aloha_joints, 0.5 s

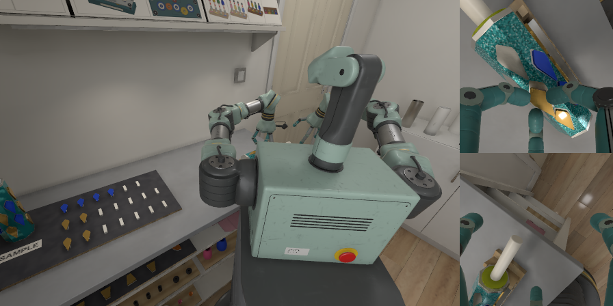R joints 102 24 -118 49 -78 70 -41, 724 -210 136, 29 24 -93, -71 -59 -38, 139, tips 0 -77 147, 67 39 146, -67 38 146. L joints 87 8 -79 63 -139 122 -137, 596 31 122, 0 0 -100, -86 -51 0, 20, tips 0 21 133, 15 -8 132, -14 -9 132. Torso joints 334. Base. Camera -335 196 659, 84 0 -54, 3 -100 5
[1.522, 0.142, -1.381, 1.107, -2.429, 2.121, -2.387, 0.14, 0.000, 0.021, 0.133, 0.015, -0.008, 0.132, -0.014, -0.009, 0.132, 1.774, 0.411, -2.051, 0.858, -1.361, 1.215, -0.708, 0.98, 0.000, -0.077, 0.147, 0.067, 0.039, 0.146, -0.067, 0.038, 0.146, 0.334, 0.000, 0.000, 0.000]

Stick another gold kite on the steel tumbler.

[1.496, 0.148, -1.370, 1.120, -2.446, 2.100, -2.346, 0.04, 0.000, 0.015, 0.129, 0.013, -0.003, 0.129, -0.012, -0.004, 0.130, 1.773, 0.410, -2.050, 0.856, -1.361, 1.215, -0.709, 0.98, 0.000, -0.077, 0.147, 0.067, 0.039, 0.146, -0.067, 0.038, 0.146, 0.334, 0.000, 0.000, 0.000]
